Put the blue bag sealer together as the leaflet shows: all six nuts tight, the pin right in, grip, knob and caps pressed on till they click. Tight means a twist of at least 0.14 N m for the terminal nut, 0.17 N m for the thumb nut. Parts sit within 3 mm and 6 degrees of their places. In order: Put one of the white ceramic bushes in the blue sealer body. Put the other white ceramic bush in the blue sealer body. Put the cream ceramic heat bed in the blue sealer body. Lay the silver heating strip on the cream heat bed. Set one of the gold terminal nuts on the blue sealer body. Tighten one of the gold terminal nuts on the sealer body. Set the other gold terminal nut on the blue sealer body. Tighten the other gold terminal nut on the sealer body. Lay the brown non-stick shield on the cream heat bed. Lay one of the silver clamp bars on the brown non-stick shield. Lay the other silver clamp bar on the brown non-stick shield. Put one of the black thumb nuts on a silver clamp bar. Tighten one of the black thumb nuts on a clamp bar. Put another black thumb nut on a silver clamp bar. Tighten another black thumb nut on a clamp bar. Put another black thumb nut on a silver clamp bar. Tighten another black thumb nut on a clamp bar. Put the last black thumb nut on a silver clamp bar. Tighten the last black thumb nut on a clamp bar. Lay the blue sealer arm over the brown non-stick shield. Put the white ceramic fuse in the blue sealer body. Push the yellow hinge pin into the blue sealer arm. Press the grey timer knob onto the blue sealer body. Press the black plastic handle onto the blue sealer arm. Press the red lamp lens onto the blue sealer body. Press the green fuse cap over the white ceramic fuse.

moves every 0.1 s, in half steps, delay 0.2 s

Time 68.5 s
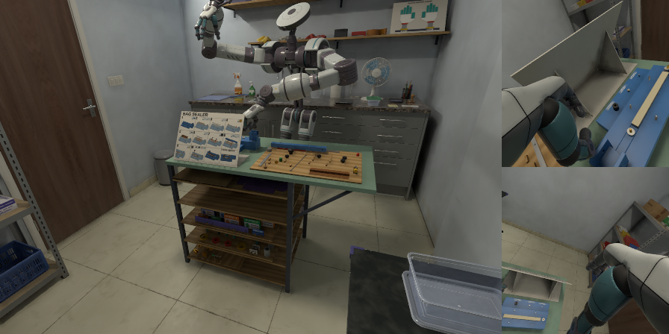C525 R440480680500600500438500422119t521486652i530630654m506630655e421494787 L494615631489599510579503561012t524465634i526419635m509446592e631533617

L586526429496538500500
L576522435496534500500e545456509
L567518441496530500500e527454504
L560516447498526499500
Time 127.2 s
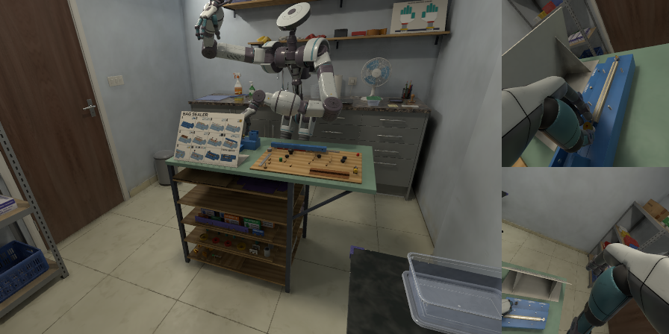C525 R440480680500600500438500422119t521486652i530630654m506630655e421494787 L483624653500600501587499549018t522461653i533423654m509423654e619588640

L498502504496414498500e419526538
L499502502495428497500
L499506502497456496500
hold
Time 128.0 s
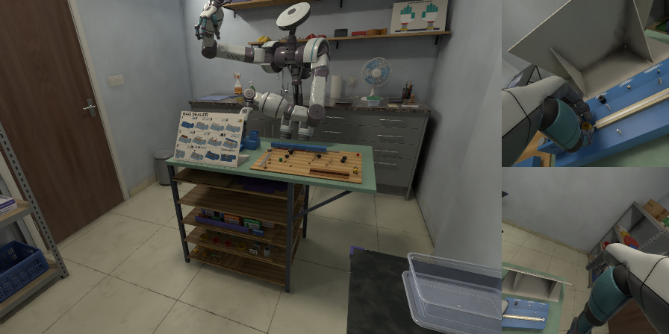C525 R440480680500600500438500422119t521486652i530630654m506630655e421494787 L483625653500600500526500596019t522461653i533422654m509422654e599601654

Lt499496500i500504500m500504500
Lm500504500
Lt500496500i500505500m500505500
Lt500501500i500505500m500499500
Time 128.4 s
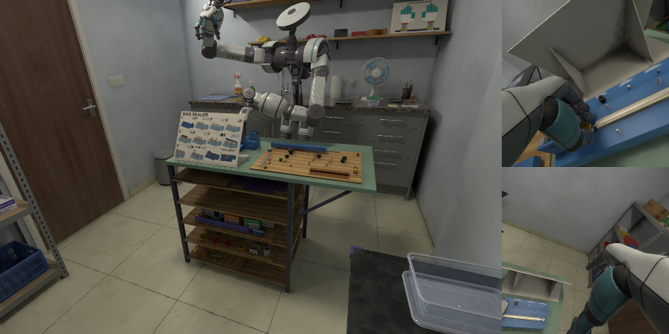C525 R440480680500600500438500422119t521486652i530630654m506630655e421494787 L483625653500600499526501596015t521459653i534424655m509424654e599601654

Li500502500
Lt501495499m500503499
Lt501490497i499503498m499506498
L502500501500502500500t501491498
L502500501500512500500t501491497i499504498
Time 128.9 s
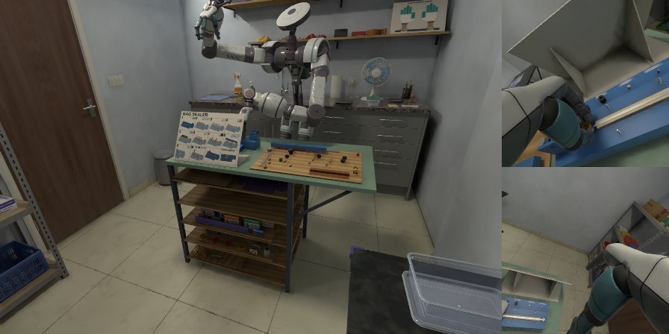C525 R440480680500600500438500422119t521486652i530630654m506630655e421494787 L483625653500600499526500596013t521459653i534427655m509425655e599601654

L503500499500526500500t500492498m500505498
L503500499502546501500t500491498i499505499m500506498e548476466
L504498497502564501500t500490497
L504498497502580501500t500488496i499506498m500507497
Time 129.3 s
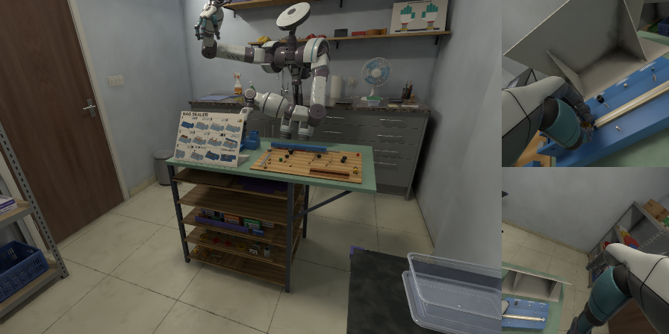C525 R440480680500600500438500422119t521486652i530630654m506630655e421494787 L483625653501600499535501594010t522457653i534427654m509426654e601600653

L502500496502590501500
L502500496502590501500e563442449
L500498496504584502500
L500498496504576502500
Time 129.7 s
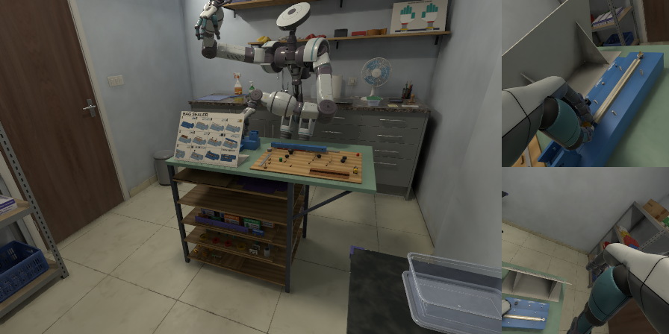C525 R440480680500600500438500422119t521486652i530630654m506630655e421494787 L484625653501600499579500561009t522456653i534428654m509426654e614591643

L500498496504572502500
L500498496504570502500
L500498496504568502500
L497498496504568500500
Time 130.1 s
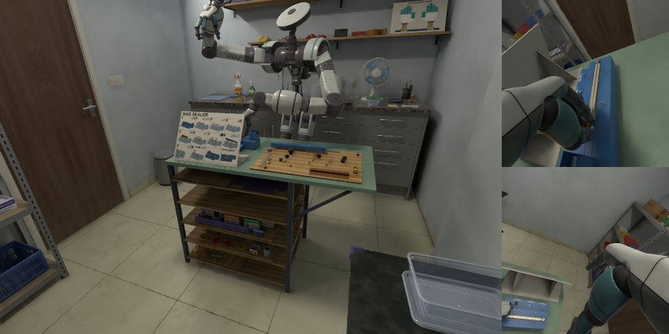C525 R440480680500600500438500422119t521486652i530630654m506630655e421494787 L484624653501600498600499508009t522457653i534428654m509427654e621580634

L496498498503570499500t498488497
L496498498503570499500
L498498499503572499500
L498498499503570499500
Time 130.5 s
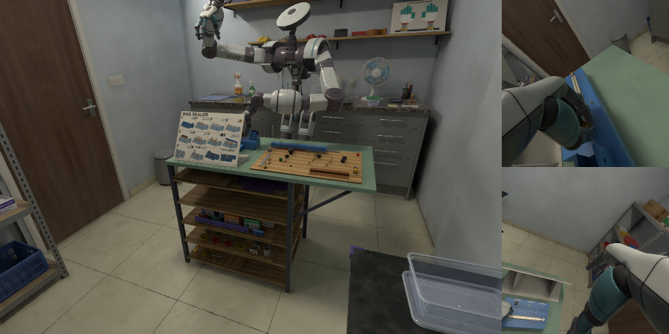C525 R440480680500600500438500422119t521486652i530630654m506630655e421494787 L484624653501600499591499458009t522457653i534428654m509427654e618573630

L496500498503564499500
L498500499503542499500
hold
hold
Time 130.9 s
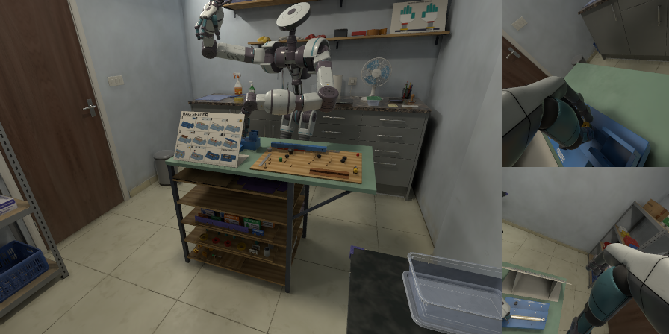C525 R440480680500600500438500422119t521486652i530630654m506630655e421494787 L484624652500600500560500420009t522457653i534428654m509427654e607571630

Lt499489496i499503499m500505498
L497498501500498500500t499490497
L497498501498486499500t500496499i500501500m500502499
L497496501498470499500t500500501i501500500m499500500
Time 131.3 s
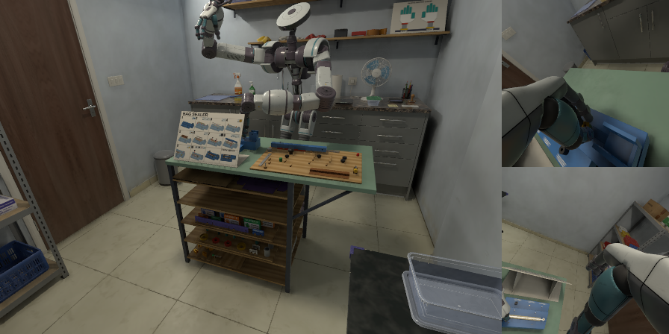C525 R440480680500600500438500422119t521486652i530630654m506630655e421494787 L484624652500600500554500416009t521457653i533428654m509426654e605571630

L499494502499450502500t500501500i500499500m500499500
L500494500499434502500e557502497
L502498501499424502500t500500499i499499500m500498500
L502500501499422502500t500502500i500497500m500497500e550540520
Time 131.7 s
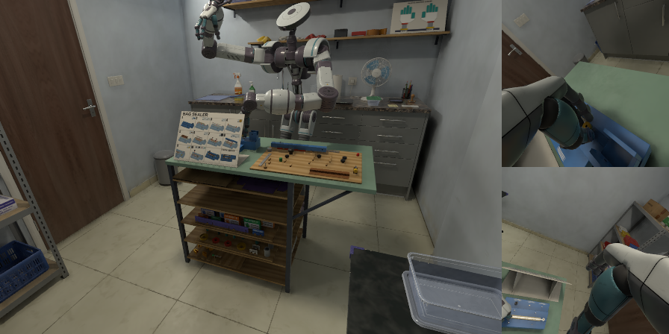C525 R440480680500600500438500422119t521486652i530630654m506630655e421494787 L483624653501600499571499429013t521460654i534427654m509426654e610571630

L501502503499420502500
L502504501499418502500t500502500
L499498497496418503500i500499500
L502502501496418503500i500499500
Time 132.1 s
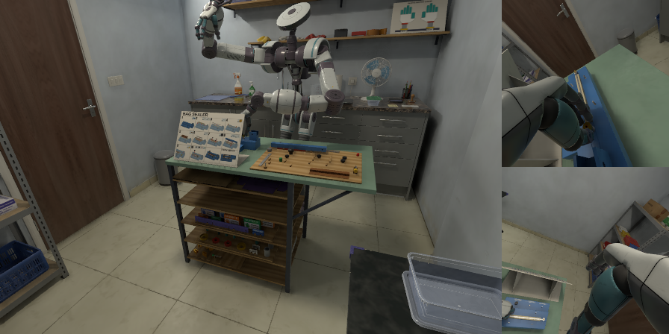C525 R440480680500600500438500422119t521486652i530630654m506630655e421494787 L484624653502600501598498478016t521461653i534424654m509423654e619577632

L501502503497412501500m500499500
L500502504497406501500i500499500
L498502504496404498500
L499504506495404497500e420548550
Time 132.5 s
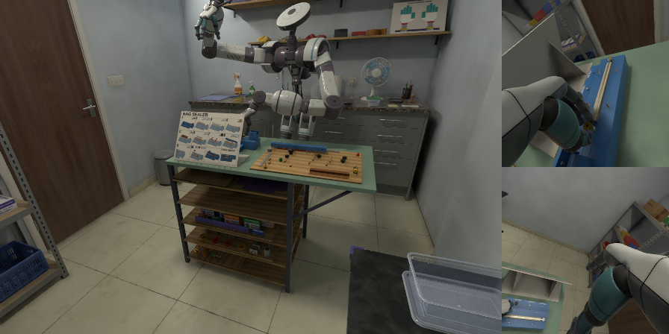C525 R440480680500600500438500422119t521486652i530630654m506630655e421494787 L484624653500600501592499539018t521462653i534423654m509422654e619587639

L498504504495412497500e418530540
L497504501495426497500
L499502502497452496500
hold
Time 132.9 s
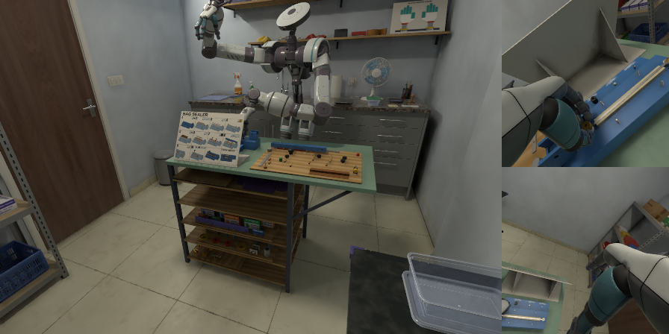C525 R440480680500600500438500422119t521486652i530630654m506630655e421494787 L483624653499600501546499589019t521462653i534423654m509422654e606598650

hold
hold
hold
L500502500
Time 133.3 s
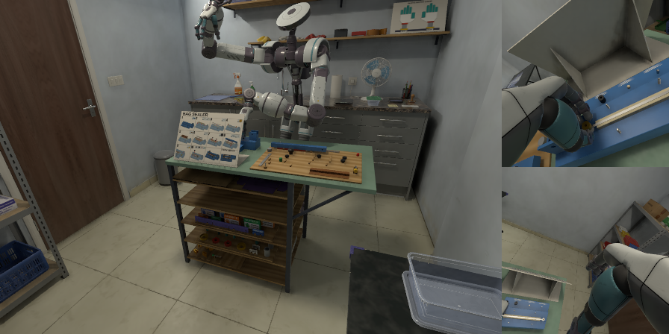C525 R440480680500600500438500422119t521486652i530630654m506630655e421494787 L483624653500600500527500596019t521462653i534423654m509422654e599600654

Lt500497500i500501500m500502500
Lt500495500i500503500m500504500
Lt500495500m500504500
Lt500495500i500504500m500501500
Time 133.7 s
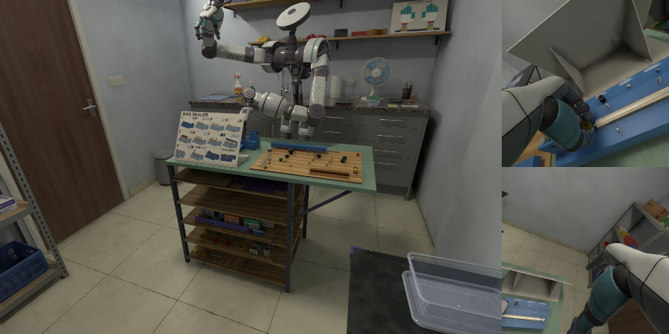C525 R440480680500600500438500422119t521486652i530630654m506630655e421494787 L483625653500600500527500596018t521461653i534423654m509422654e599600654

Lt500499499i500499500
L500500500t500494498i499502500m500503499
Lt501490497i499503499m500505498
hold
L500500500500504500500i499504498m499505498
L498500499500516500500
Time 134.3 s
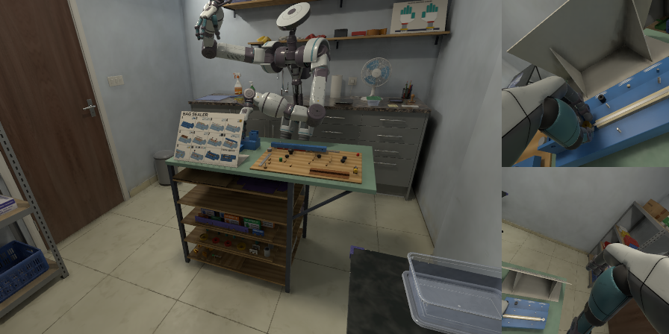C525 R440480680500600500438500422119t521486652i530630654m506630655e421494787 L483625653501600500527500596011t521457653i533425655m509425654e599600654

L499502497500534500500e533482474
L501500498500554500500t501490497i500504499
L502498496502572501500t500489496i500504499m500505498
L502498496502584501500t500487496i500505499e575450448
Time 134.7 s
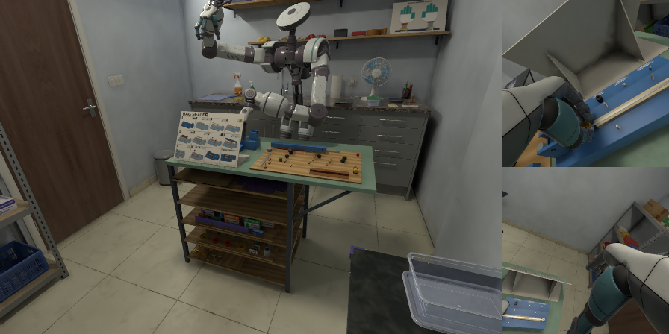C525 R440480680500600500438500422119t521486652i530630654m506630655e421494787 L483625653501600500539500592010t522456653i533426654m508426654e602599651

L500498496504590502500m500505498
L501498494504586502500i499504499
L500500496503580504500
L498498495503574504500
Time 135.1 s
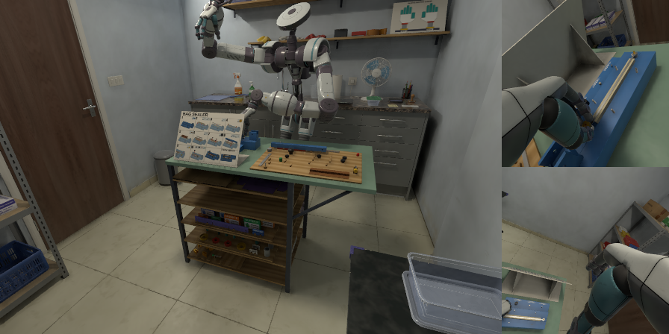C525 R440480680500600500438500422119t521486652i530630654m506630655e421494787 L484625653502600499583499555009t522456653i534427654m508426654e615589641

L498498495504570502500
L498498495504568500500
L497498496504568500500t498487496
L496498498502570501500
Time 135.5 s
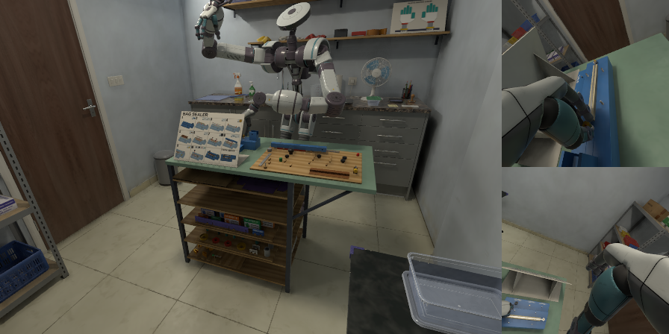C525 R440480680500600500438500422119t521486652i530630654m506630655e421494787 L484624653501600498600499503009t523456653i534427654m508427654e621579634

L496498498502570501500
L496498498503572499500
L496498498503572499500
L496500498503568499500
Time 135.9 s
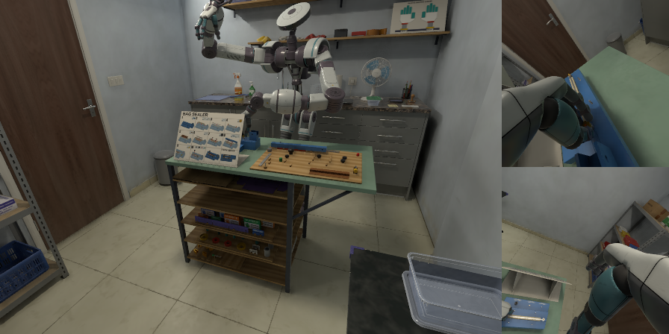C525 R440480680500600500438500422119t521486652i530630654m506630655e421494787 L484624652500600498589499454009t523456653i534427654m508426654e617572630

L497500501503556499500
L497498501501532498500
L497498501501510498500
hold
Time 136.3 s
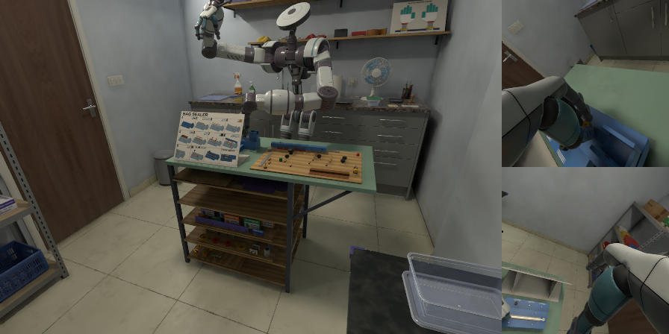C525 R440480680500600500438500422119t521486652i530630654m506630655e421494787 L484624652499600500557500418009t522456653i534426654m508426654e607570630

hold
L497498501500482500500t498492498i499503499m500503499
L496496503500462500500t500499500i500501500m500501500e534498494
L498494504500442500500t501500500i500499500m500499500
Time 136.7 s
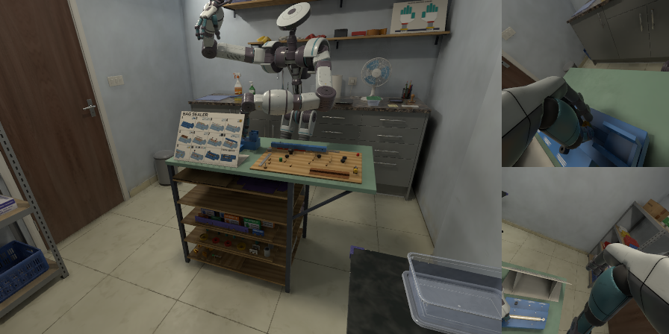C525 R440480680500600500438500422119t521486652i530630654m506630655e421494787 L484624652500600500554500416009t522456653i534426654m508426654e605570630

L499494502499428502500t501500500
L498498504499418502500i500499500m500498500e556546521
L498500504499416502500t500500499i500498500m500498500e545592553
L501504503499414502500t500501499i500497500m500498500e531608569
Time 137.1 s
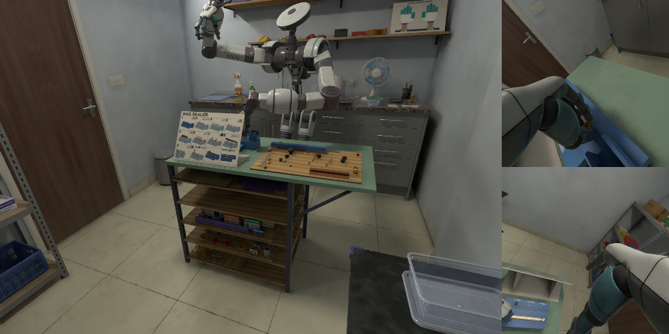C525 R440480680500600500438500422119t521486652i530630654m506630655e421494787 L483623652501600500582499443012t522458654i534426654m508426654e614570629

L502502501497414501500i500499500
L502504501497412501500t501501499
L500502500496408500500
L501504503496410500500t500501500
